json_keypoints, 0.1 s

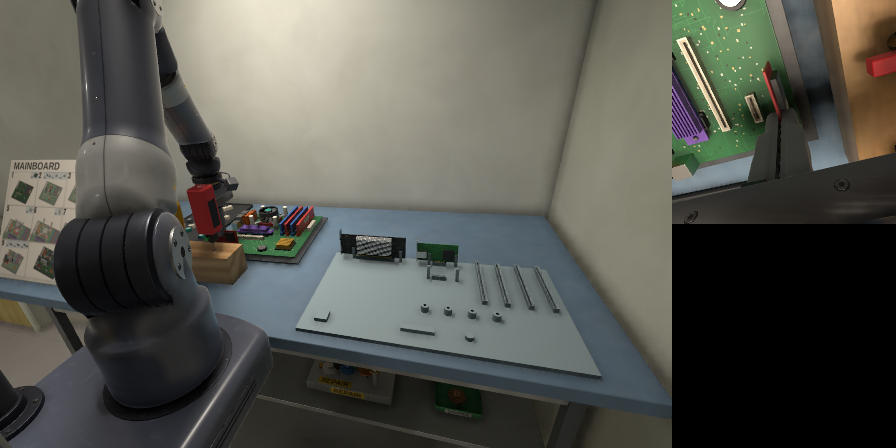R 455 187 76, 0 -1 -100, -100 -3 0, 1. Base. Camera -183 -334 424, 86 28 -42, 27 -96 -7
{"arm": {"points": [454.9, 187.8, 195.7, 465.1, 186.9, 75.7, 444.5, 186.3, 75.7]}, "base": [0.0, 0.0, 0.000]}

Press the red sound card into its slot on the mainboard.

{"arm": {"points": [456.1, 191.6, 193.0, 466.0, 190.6, 73.0, 446.0, 190.1, 73.0]}, "base": [0.0, 0.1, 0.000]}
